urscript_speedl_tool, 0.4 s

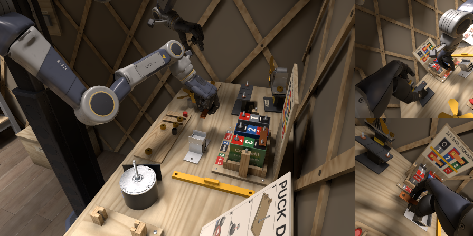R 80 461 709, 2 100 2, 94 -1 -35, 15, tips 16 32 124, 24 62 125, 6 62 125, -10 42 56, -22 42 51. L 59 314 920, 37 85 -37, -60 52 60, 31, tips 15 -15 125, 15 -78 125, 6 -43 74, -10 -41 66, -22 -39 59. Base. Camera 574, -3 57 82, 100 5 0

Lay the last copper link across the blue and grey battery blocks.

speedl(in_tool([-0.049, 0.211, -0.070, -0.02, 0.01, -0.04]), a=5) # right
rq_move(253) # right
set_thumb([0.000, 0.000, 0.000]) # right
set_index([0.000, 0.000, 0.000]) # right
set_middle([0.000, 0.000, 0.000]) # right
set_ring([0.000, 0.000, 0.000]) # right
set_little([0.000, 0.000, 0.000]) # right
speedl(in_tool([0.000, 0.000, 0.000, 0.00, 0.00, 0.00]), a=5) # left
rq_move(174) # left
set_thumb([0.000, 0.000, 0.000]) # left
set_index([0.000, 0.000, 0.000]) # left
set_middle([0.000, 0.000, 0.000]) # left
set_ring([0.000, 0.000, 0.000]) # left
set_little([0.000, 0.000, 0.000]) # left
set_base([0.000, 0.000, 0.000])
